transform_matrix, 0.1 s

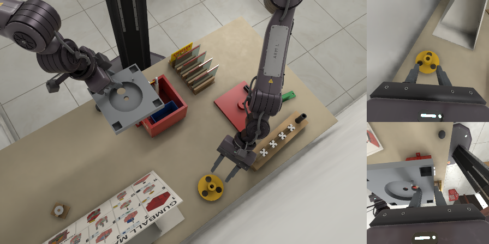R 410 -63 1082, -18 41 -90, -91 -40 0, 30. L 684 223 873, 46 -48 -75, -72 -69 0, 44. Base. Camera 816 9 1783, -34 13 -93, 18 98 7
right matrix: 0.361 -0.915 -0.183 0.410 -0.819 -0.405 0.407 -0.063 -0.446 0.003 -0.895 1.082; gripper: 0.030
left matrix: 0.517 -0.720 0.462 0.684 -0.539 -0.694 -0.478 0.223 0.665 -0.002 -0.747 0.873; gripper: 0.044
base: 0.000 0.000 0.000

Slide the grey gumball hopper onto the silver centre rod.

right matrix: 0.369 -0.911 -0.184 0.385 -0.811 -0.412 0.417 -0.022 -0.455 -0.005 -0.890 1.105; gripper: 0.001
left matrix: 0.517 -0.720 0.462 0.684 -0.539 -0.694 -0.478 0.223 0.665 -0.001 -0.747 0.873
